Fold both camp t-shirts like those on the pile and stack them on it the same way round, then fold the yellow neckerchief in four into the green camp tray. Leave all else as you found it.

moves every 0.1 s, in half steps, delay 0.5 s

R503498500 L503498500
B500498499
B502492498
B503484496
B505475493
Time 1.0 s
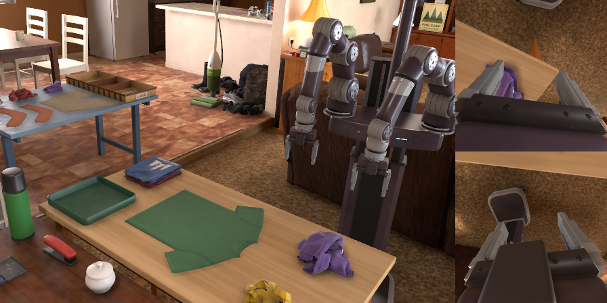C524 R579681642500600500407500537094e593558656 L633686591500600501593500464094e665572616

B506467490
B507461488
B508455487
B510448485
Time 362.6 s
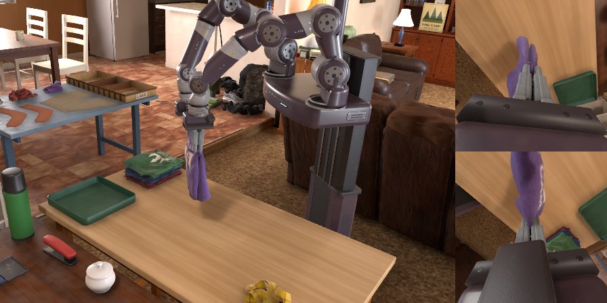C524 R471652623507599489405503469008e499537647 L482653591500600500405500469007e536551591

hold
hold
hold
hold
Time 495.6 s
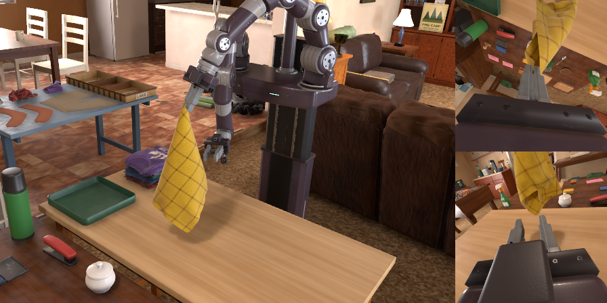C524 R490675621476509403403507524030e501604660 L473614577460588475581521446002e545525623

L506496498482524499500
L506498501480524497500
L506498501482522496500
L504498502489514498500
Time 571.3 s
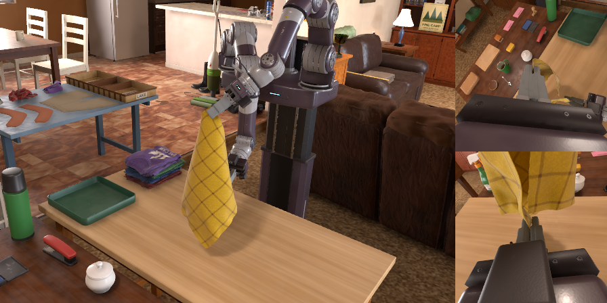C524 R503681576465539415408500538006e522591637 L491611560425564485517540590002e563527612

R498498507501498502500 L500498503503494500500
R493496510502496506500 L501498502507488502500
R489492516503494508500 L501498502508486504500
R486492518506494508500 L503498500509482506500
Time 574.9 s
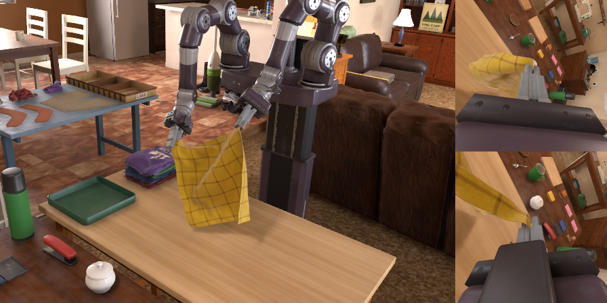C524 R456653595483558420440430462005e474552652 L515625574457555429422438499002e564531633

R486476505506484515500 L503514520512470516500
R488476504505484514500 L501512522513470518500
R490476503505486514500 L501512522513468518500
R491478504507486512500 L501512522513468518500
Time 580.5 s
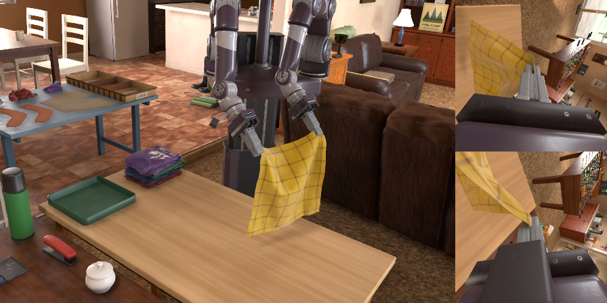C524 R532636550549567443544425450005e502536614 L585636596549567444544426449002e571535655

B500498513
hold
hold
hold
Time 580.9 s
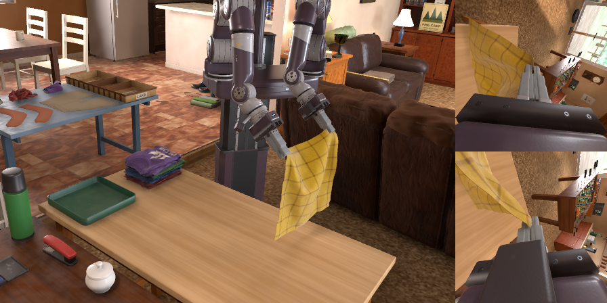C524 R551636550557567451551425457005e512536608 L597636603557567452551426456002e574535660

hold
hold
hold
hold
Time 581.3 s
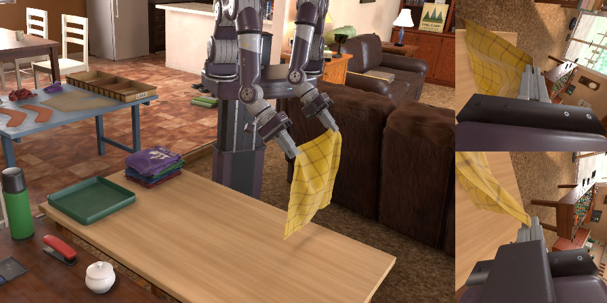C524 R557636550559567454553425459005e515536607 L600636606559567455553426459002e574535661

hold
hold
hold
hold
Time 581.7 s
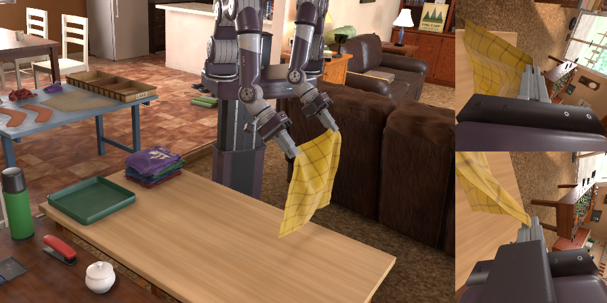C524 R556636551559567454552425459005e515536607 L600636606559567455553426459002e574535661

hold
hold
hold
hold
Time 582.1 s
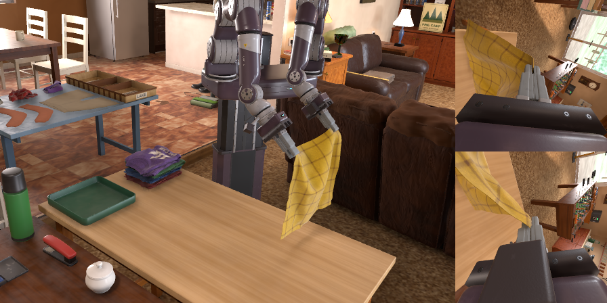C524 R556636551559567454552425459005e515536607 L600636606559567455553426459002e574535661

hold
hold
R497498501 L498498506
R494498500 L497498507
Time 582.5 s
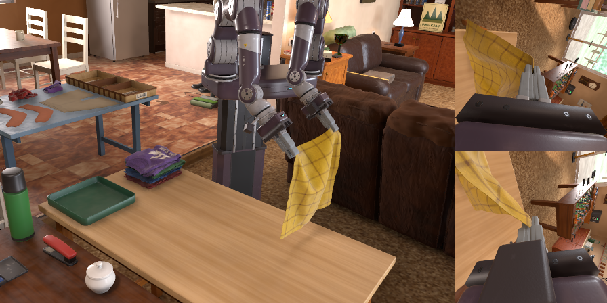C524 R556636551559567454552425459005e515536607 L600636606559567455553426459002e574535661

R491498496500498500500 L495498509
R491498496 L495498509500498500500
R492498499 L495498507
R492498499500498500500 L495500507499498502500
R492498499 L495500509
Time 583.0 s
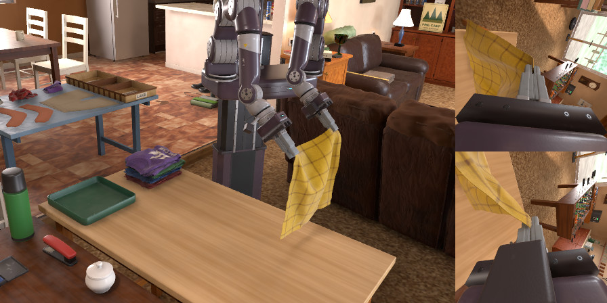C524 R556636550559567454553425459005e515536607 L599636606559567455553426459002e574535661

R492498499 L496498509
R493498497 L496498509498498499500
R491496496500498500500 L496498509
R490498498 L495498509
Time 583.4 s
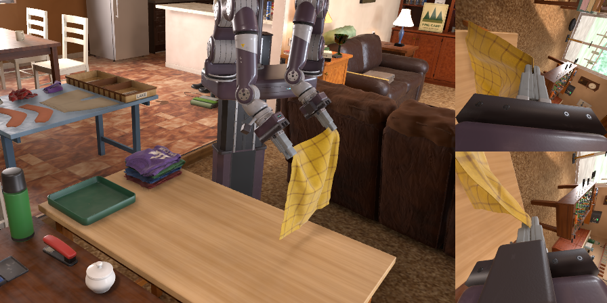C524 R554636549559567455553425460005e513536606 L598636607559567456553426459002e574535662

R492498499 L495498509
R496498500
hold
hold
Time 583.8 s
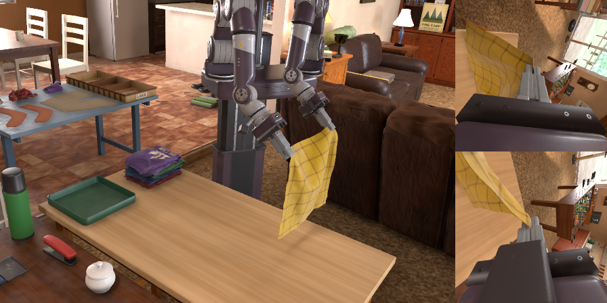C524 R552636548560567455553425460005e512536605 L597636609560567456554426460002e573534662

hold
hold
hold
R501498503
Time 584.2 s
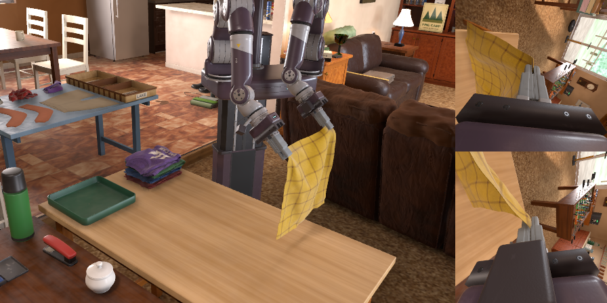C524 R550636547560567456554425460005e510537604 L596636610560567456554426460002e572534663

hold
hold
hold
hold
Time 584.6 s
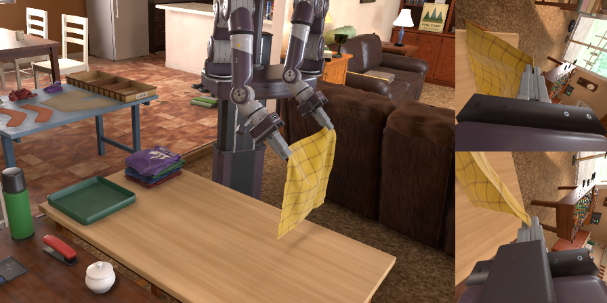C524 R551636547560567456554425460005e510537604 L596636610560567456554426460002e572534663

R493498502500498500500 L495500507
R484500498 L489502511
R480502497 L489504511500498500500
R482504497 L490506509
R485506499 L493506508
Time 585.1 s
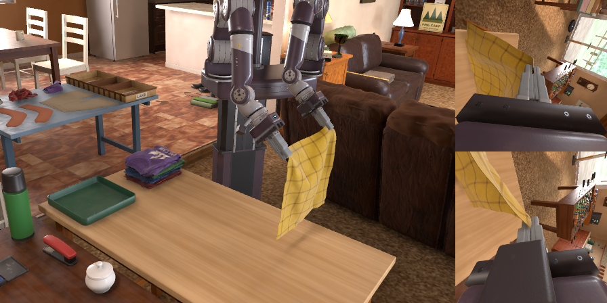C524 R551636547560567456554425460005e510537604 L596636610560567456554426460002e572534663

R488506498 L495508509
R490506498499500502500 L497510507
R492508499 L497510507
R494510500 L498510506
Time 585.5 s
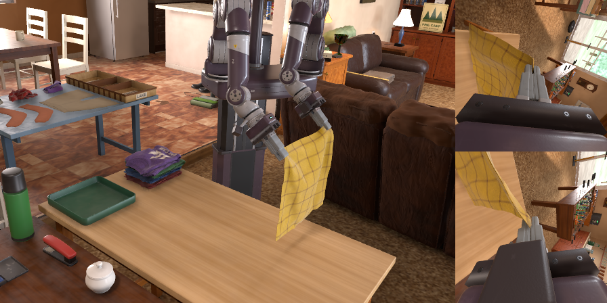C524 R547637546560567456554426461005e508537603 L594637611560567456554425461002e571535663

R494510498 L499510504
R496510499 L500512504
R498512499 L501514503
R501516498 L504516501
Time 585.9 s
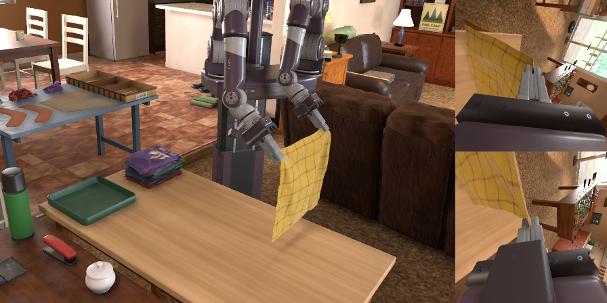C524 R544639545560567456554426461005e507539602 L593639612560567456554425461002e569536662

R503518499 L506518500
R505518498 L506520500
R508518497500500500500 L509518499
R510516495 L512516496
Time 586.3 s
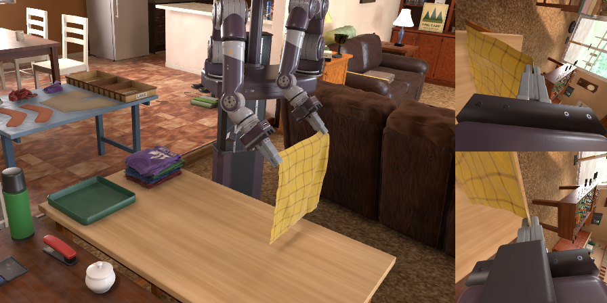C524 R543641544560567456554426461005e506541600 L593642612560567456554425461002e568538661

R514514492 L516516493
R520514488 L521516491
R522514487 L524514488
R522514487 L524516488
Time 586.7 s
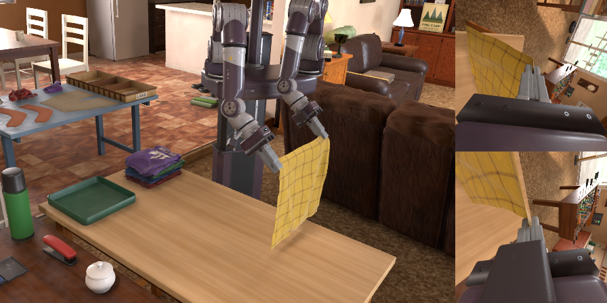C524 R544646543560567457554426461005e506545599 L594646611560567456554425461002e568542659

R522516487 L523518490
R520518488498500499500 L521518489
R520518488 L521518489498500499500
R520518488499500497500e509514493 L521520489e514528492
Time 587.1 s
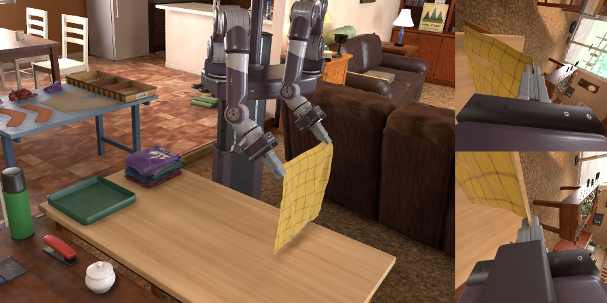C524 R548650541560567457554426461005e509549596 L597650609560567456554426461002e570545656

R520520488 L521520489498500499500
R520522488496500499500 L521522489497500497500
R520522488496500499500 L523522490
R519522490 L521522489
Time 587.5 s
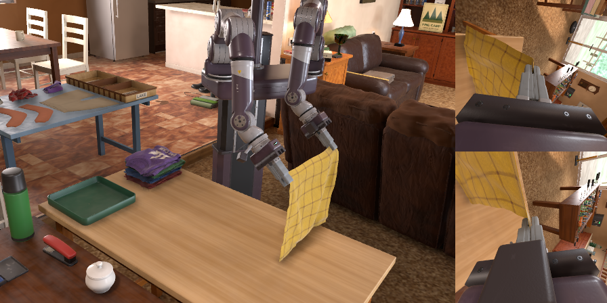C524 R553655537560567457554426461005e512555594 L602655605560567456554425461002e573550652

R520520488499500497500 L521522489498500499500
R520520488497500497500 L521522489497500497500
R517522489 L521520489
R518522488497502497500 L520520488497500497500
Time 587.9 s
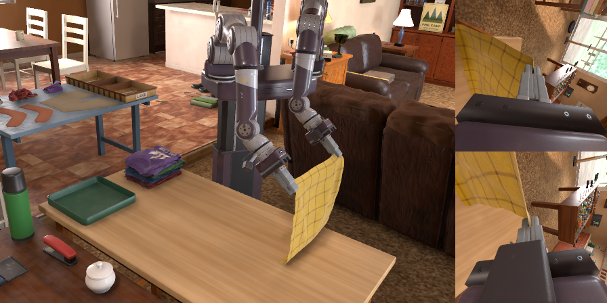C524 R557659534561565456553424462005e515560592 L606659602561565455553424462002e575555650

R520520488497502497500 L521522491
R519520490497500497500 L521522491497500497500
R517522489 L520522488497500497500
R517522489496500499500 L520522488
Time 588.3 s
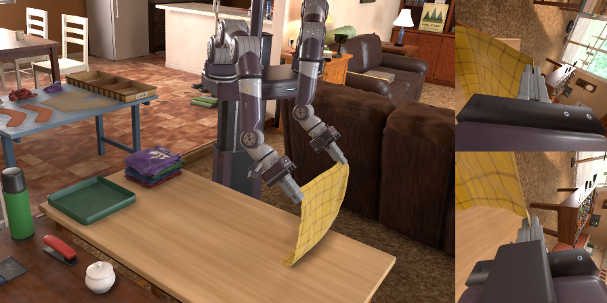C524 R561664531563564456552423463005e517567591 L611665599562564455552423462002e578561647

R517520489497502497500 L520520488497500497500
R519522490497502497500 L521520491
R516520491497500497500 L518520492497500497500
R508510495 L512512496
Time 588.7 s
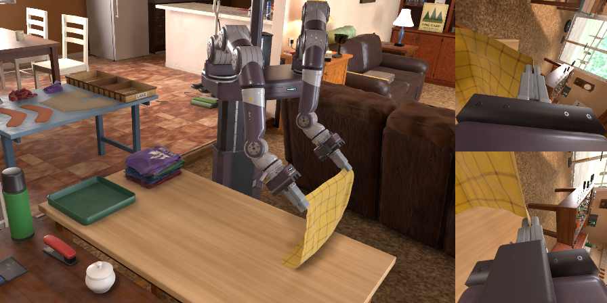C524 R566670528564562455550421464005e520577590 L616670596564561454550421464002e581569644

R502502501
L501498503
hold
hold
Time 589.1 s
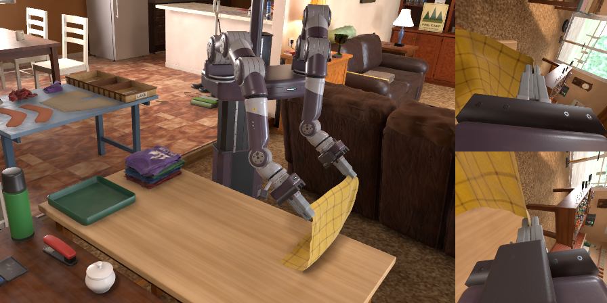C524 R570675525565560453548420465005e521583590 L619675593565560453548420465002e582574642

hold
hold
hold
hold
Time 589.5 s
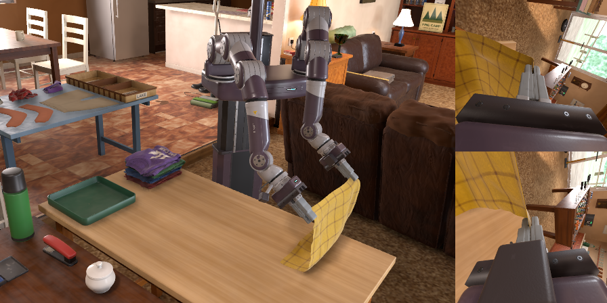C524 R571676524566559453548419465005e522585590 L620676593565559453548419465002e583576642

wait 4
R500496500
Re500502500 L501496503e501504509
Re500502500 Le502504511
hold
hold
hold
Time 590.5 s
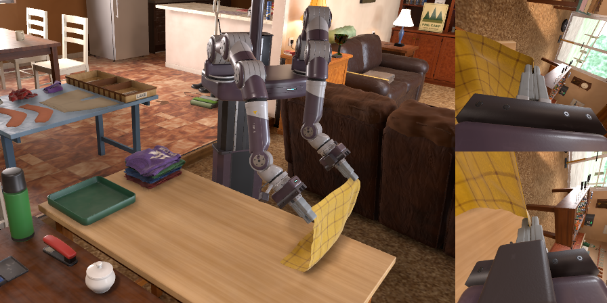C524 R571676524566559453548419465005e522585590 L620676593565559453548419465002e583576642

hold
hold
hold
hold
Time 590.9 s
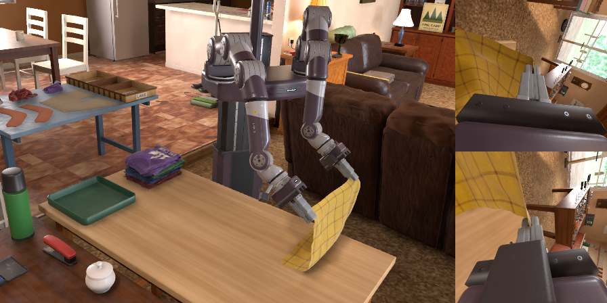C524 R571676524566559453548419465005e522585590 L620676592565559453548419465002e583576643

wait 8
R507506498 L508506497
R515516495498500499500 L514516492498500499500
R518518492 L516520491499500497500
R517518494497502497500 L517518489497500497500
R517518494 L517518489
R515518495 L514518491
R516518493498500499500 L514518491499500497500
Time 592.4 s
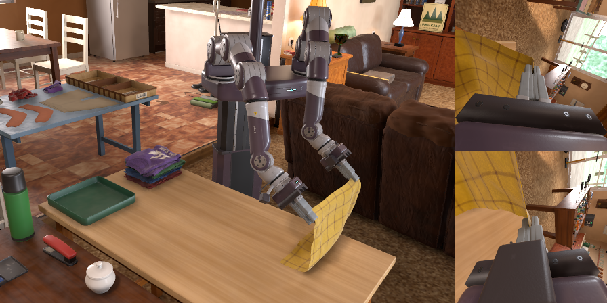C524 R572677524566559453548419465005e522586590 L621677592565559453548419465002e584577643

R516518493497500497500 L516518491497502497500
R516518491 L516518491
R519518490 L517520489498500499500
R519520490 L517520489
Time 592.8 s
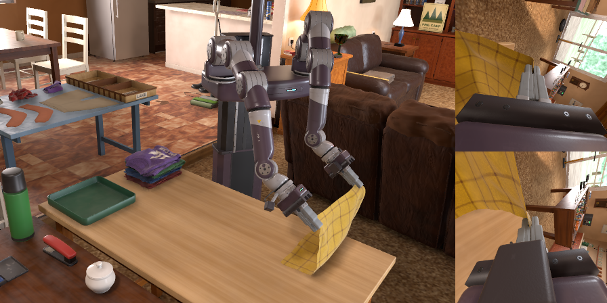C524 R576682521566557452546418466005e524594591 L625682589567557452546418466002e586583641

R516520491498500499500 L516520493498500499500
R510518495 L510518495
R504516501 L504518500
R495516507500500500500 L495518507502500501500
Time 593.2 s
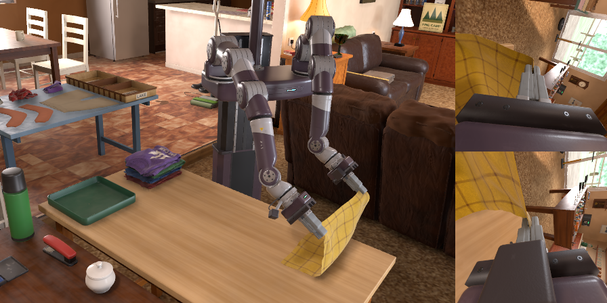C524 R579686519567556451545417467005e525602592 L629686586567556451545417467002e588589640

R486518514501500503500 L487518512501500503500
R481516516501500503500 L481518516501500503500
R480514518503500503500 L480518518503500503500
R479512520503500503500 L480514518503500503500
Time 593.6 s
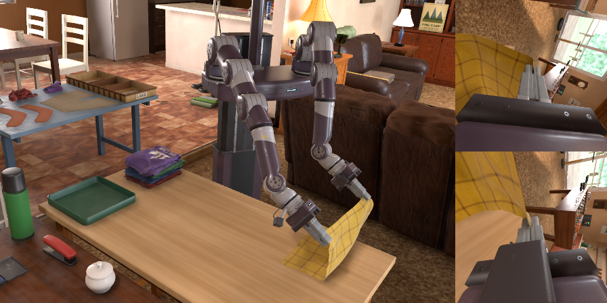C524 R583691517567555451545417468005e525613595 L632691584567555451544416468002e590594639

R481510521502500505500 L480514518502500505500
R481508521502500505500 L479514520502500505500
R479508520503500503500 L478512519503500503500
R479508520503500503500 L478510519503500503500
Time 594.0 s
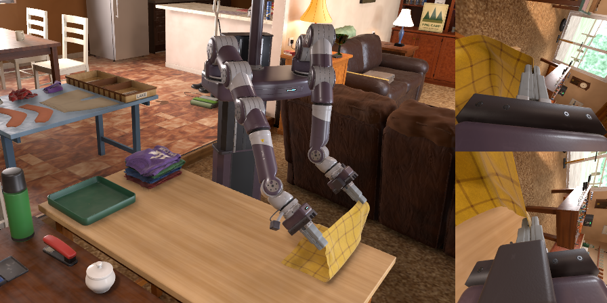C524 R580695518567557451546418467005e524617596 L629696587567557452546418467002e589598639

R478508519503500503500 L478510517503500503500
R478510517502500505500 L480512518502500505500
R480512518502500505500 L480514518502500505500
R483512517503500503500 L481516516503500503500
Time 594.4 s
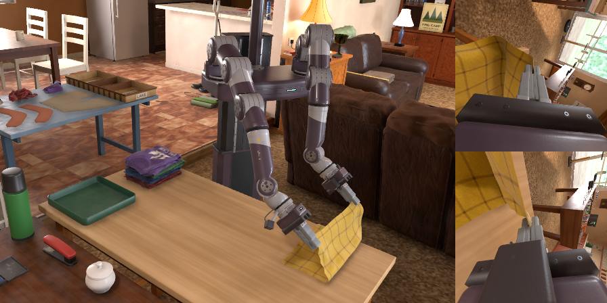C524 R576698522565560452548420465005e523614595 L624699590565560453548420465002e587599640

R483514517503498503500 L483516517503500503500
R483518517503500503500 L483516515502500505500
R483518517503500503500 L482518514502500505500e492514510
R483516517503500503500 L482520514503500503500
